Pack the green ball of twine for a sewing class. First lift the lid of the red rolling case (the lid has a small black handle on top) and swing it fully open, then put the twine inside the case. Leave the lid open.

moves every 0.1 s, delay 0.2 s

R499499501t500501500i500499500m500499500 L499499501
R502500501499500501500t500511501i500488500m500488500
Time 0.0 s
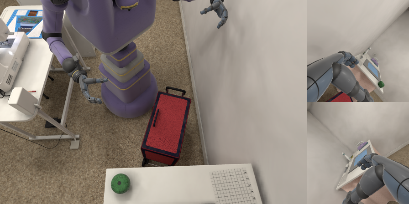C562 R444659348598509483483506402083t517489604i526592607m507592607e362666439 L567636432431516430428489568083t517511604i526408607m507408607e534663527

R505501502498499503500
R512502504495498507500t500515501i500489500m500489500
R519504505492497511500t500513500i500489500m500489500
R523506506491496513500t500513500i500488500m500488500
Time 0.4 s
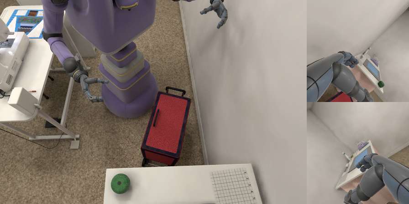C562 R445659348598511484483505402070t517497605i526583607m507583607e363666439 L566636432431516430428489568083t517511604i526408607m507408607e534663527

R525507507490495514500t500512500i500488500m500488500
R525507508489494515500t500504500i500490500m500490500
R524507509489494515500t500503500i500495500m500495500
R522507509489493514500t500502500i500497500m500497500
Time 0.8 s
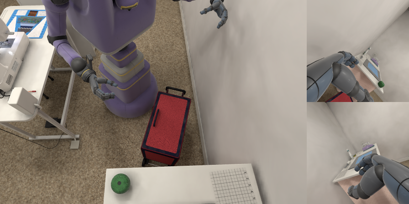C562 R456663351595529487491486401038t517514606i526568607m507568607e369670436 L567636432431516430428489568083t517511604i526408607m507408607e534663527

R520507509489492514500t500503500
R518507509489492514500i500496499m500498499
R518507509488492513500t501508499i500493498m500496499
R517507510488491511500t500501500i500499500m500499500
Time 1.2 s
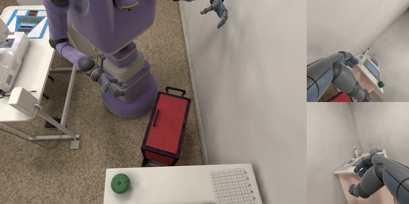C562 R465667355587548490506469405032t517516606i526564607m507564607e372671431 L567636432431516430428489568083t517511604i526408607m507408607e534663527

R517507511487490510500i500502500m500502500
R517507511486490510500
R517507511486490509500
R517507512486490508500
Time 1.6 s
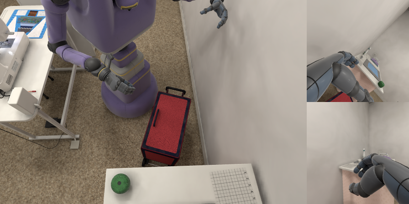C562 R473671359579560491525454415028t517519606i526562606m507562606e371671425 L567636432431516430428489568083t517511604i526408607m507408607e534663527

R517507513486489508500
R516507513486489507500
R516507513486489506500
R516507513485489506500
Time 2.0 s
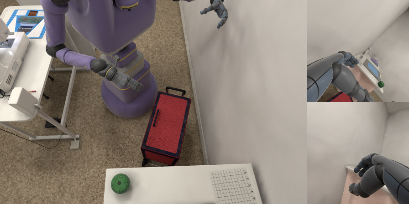C562 R481675364573568489544442432030t517518606i526563606m507563606e372670417 L567636432431516430428489568083t517511604i526408607m507408607e534663527

R516507513485489505500
R515507513486489505500
R513506512487490505500
R510504510489492504500
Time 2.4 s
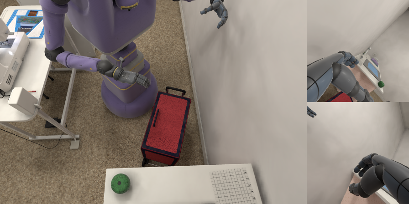C562 R488679370569571485559433455030t517518606i526563606m507563606e373668410 L567636432431516430428489568083t517511604i526408607m507408607e534663527

R506502507493495502500
R503501504496497501500
hold
hold
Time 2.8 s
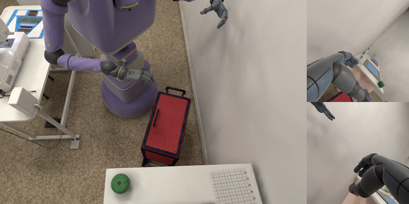C562 R492681373567572482566431471030t517518606i526563606m507563606e375667404 L567636432431516430428489568083t517511604i526408607m507408607e534663527

hold
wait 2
R499497501
hold
hold
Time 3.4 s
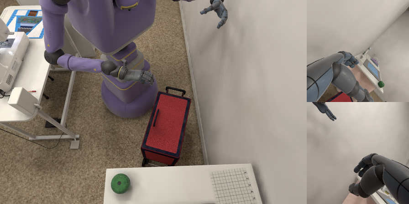C562 R492681373567572482567431472030t517518606i526563606m507563606e375667403 L567636432431516430428489568083t517511604i526408607m507408607e534663527

hold
L499499500
R499502501e501503499 L499502500e502503500
R499507501e501508499 L499506500e503507501
R499510500e501512500 L500510501e503510501
R500512500e501514500 L500513501e503513501
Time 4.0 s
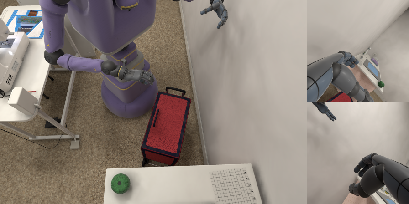C562 R492682374567572482566431472030t517518606i526563606m507563606e375667403 L566637432431516430428489568083t517511604i526408607m507408607e534664527

R500516501e501518500 L499516501e503517501
R499520501e501521500 L498519501e503521501
R499522500e501522501 L499522500e503522502
R499524501e502522501 L500525500e502522502
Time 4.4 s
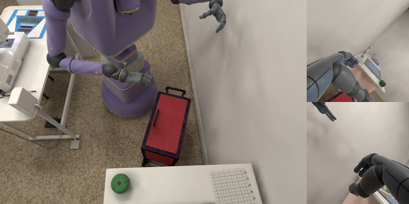C562 R492688374567572482567431472030t517518606i526563606m507563606e375674404 L567643432431516430428489568083t517511604i526408607m507408607e535670528

R499524501500500500500e502521501 L500524501e502522502
R499521501e501521500 L499520501e503521501
R500520501e502521500 L499520501500500500500e503521501
R500518500e502520499 L499519501e503521500
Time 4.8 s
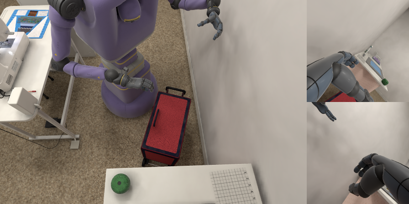C562 R492699373567572482567431471030t517518606i526563606m507563606e375683404 L567654432431516430428489568083t517511604i526408607m507408607e536680529

R499518500e501520499 L500518501e504521500
R499519500e501521499 L500519500e504521500
R499520501501500500500e501521500 L499520500e504521501
R499521501e501521500 L499520501e503522501
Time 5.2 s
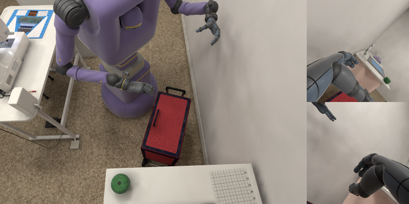C562 R492708373567572482567431471030t517518606i526563606m507563606e375692405 L567663432431516430428488568083t517511604i526408607m507408607e537689530

R499520501e501521499 L499520501e503522500
R500520501e502521500 L499520501e503522500
R500519500e502520500 L499519501e504521501
R499519500e501520499 L500519501500500501500e504520501
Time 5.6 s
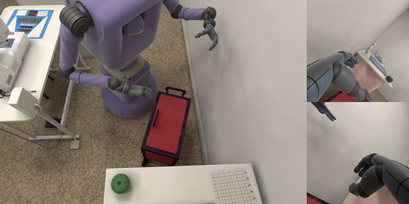C562 R492718374567572483567432471030t517518606i526563606m507563606e375701405 L567673432431516430428488568083t517511604i526408607m507408607e538699531

R499520501e501520499 L500520500e504521501
R500520501e501520499 L499520500e504521500
R500519501e502520500 L499518501e504521500
R499520500e501520500 L499519501e503521501
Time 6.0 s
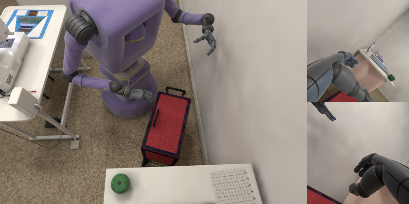C562 R492727373567572483567432471030t517518606i526563606m507563606e375710405 L567682432431516430428488568083t517511604i526408607m507408607e540708532

R499519500e501519500 L500520501e504521501
R499520500e501519500 L500520501e503521501
R499520501e502519500 L499519501e504520501
R500520501e502519500 L499519500e504520501
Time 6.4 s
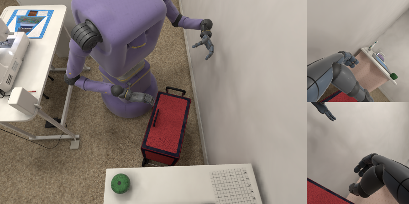C562 R492736373567572483567432471030t517518606i526563606m507563606e376718405 L567691432431516430428488568083t517511604i526408607m507408607e541717533

R500518501e502518499 L499518500e504520500
R499518500e501518499 L499518501e503520501
R499519500e501518500 L499520501e503520502
R499519501e502518500 L499520501e504520501
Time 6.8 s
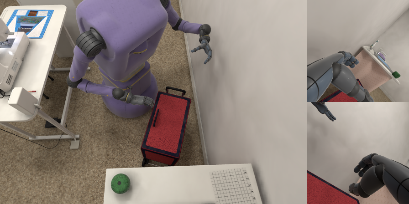C562 R492745374567572483567431471030t517518606i526563606m507563606e376727406 L567700432431516430428488568083t517511604i526408607m507408607e542726534

R499519501e502518500 L500518501e504520501
R500519500e502518500 L500518501e504519501
R500518500e502517500 L499518500e504518502
R499518501e502517500 L499518500e504518502
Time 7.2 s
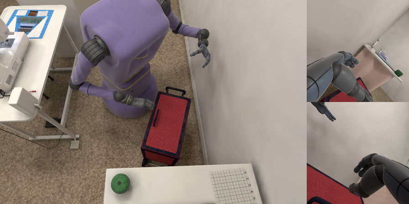C562 R492754374567573483567432471030t517518606i526563606m507563606e376734406 L567709432431516430428488568083t517511604i526408607m507408607e544735535

R499518501e501517500 L499518501e503519502
R499518500e502517500 L499518501e503519502
R499517500e502516500 L499517501e504518502
R500517501e502516500 L499517501e504517503
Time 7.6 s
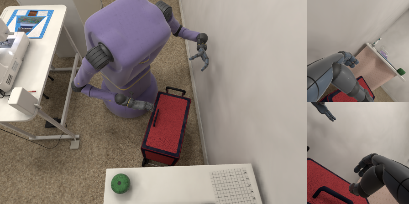C562 R492763374567572483567432471030t517518606i526563606m507563606e376741407 L567718432431516430428488568083t517511604i526408607m507408607e545743536

R500516501e502516499 L499515501500500499500e505516503
R499512500e501515499 L499512501e507515502
R499509500499500500500e501511499 L499509501e505511502
R499505500e501507499 L499504501e504505502
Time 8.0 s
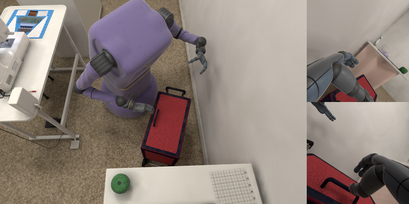C562 R492771374567572483567432471030t517518606i526563606m507563606e376748407 L567726432431516430428488568083t517511604i526408607m507408607e547750538

R499502501 Le502501502
L499500501499500500500
hold
hold
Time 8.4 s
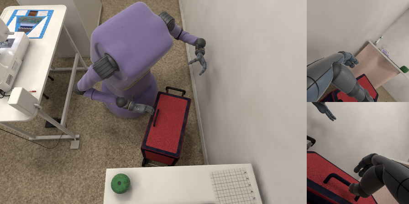C562 R492773374567572482567431471030t517518606i526563606m507563606e376751407 L567728432431516430428488568083t517511604i526408607m507408607e548753539

R500499500
R500499500500500499500
R502501499
R506506497
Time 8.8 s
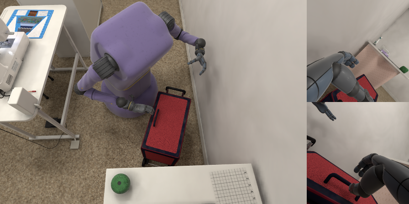C562 R492773374567572482567431471030t517518606i526563606m507563606e376751407 L567728432431516430428489569083t517511604i526408607m507408607e548753539

R512511495
R518516493
R519517493 L499499500
R516516495t500502500
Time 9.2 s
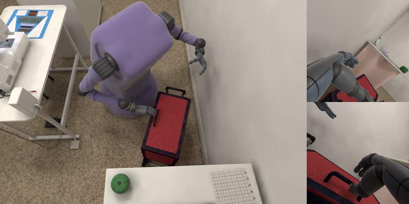C562 R496777372567572482566431471030t517518606i526563606m507563606e379754406 L567728432431516430428489569083t517511604i526408607m507408607e548753539

R512512497t500505500i500496500m500496500
R507507498t500505500
R503503499t500505500i500496500m500496500
Rt500504500i500496500m500496500
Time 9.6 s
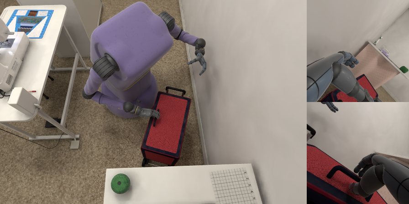C562 R503784370567572482566431471025t517521606i526561606m507561606e387759404 L566728432431516430428489569083t517511604i526408607m507408607e548753539

Rt500504500i500496500m500496500
Rt500504500i500496500m500496500
Rt500504500i500496500m500496500
Rt500504500i500496501m500496501
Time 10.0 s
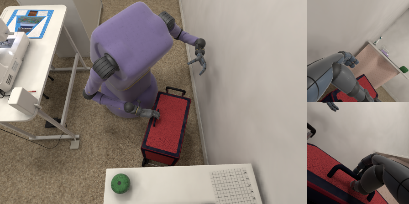C562 R504784369567572482566431471015t517526606i526556606m507556606e388760404 L566728432431516430428489569083t517511604i526408607m507408607e548753539

R500496500500500501500t500504500i500496501m500496501
R502491499501500503500i500495500m500495500
R506482498502500506500t499500500i500494500m500494500
R510473498503500510500i500494500m500494500
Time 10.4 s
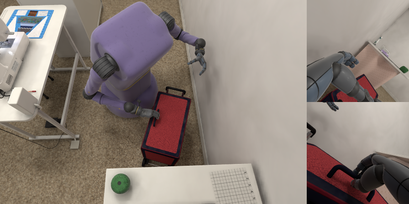C562 R504784369566573482567432471008t517528606i526552607m507552607e388760404 L566729432431516430428489569083t517511604i526408607m507408607e548753539

R515466496503500513500t500504499i500498500m500499500
R519462495504500515500t501511497i500498498
R523461494504500516500t501514496i500496497m500499498
R527462493505500517500t501515495i500494496m500497498
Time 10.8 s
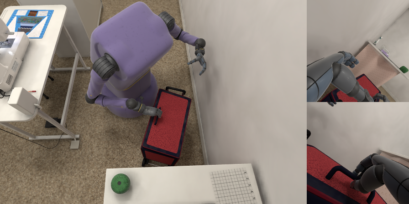C562 R508773368553583485577445468005t517526606i526547607m507547607e393762397 L566728432431516430428489569083t517511604i526408607m507408607e548753539

R530464492505500517500t501511497
R533467491505500517500
R535470490505500517500m500497499
R537473489505500517500
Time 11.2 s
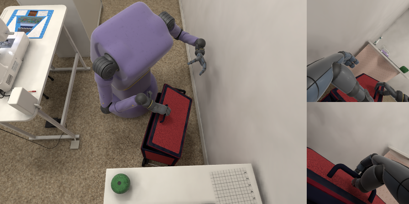C562 R520758365531595492588468465000t517532605i526547606m507547606e420767380 L566729432431516430428489569083t517511604i526408607m507408607e548753539

R540477489505500517500e568464464
R541481489504500517500e557453459
R541485488504500517500e548448464
R541489488505500516500e544446474
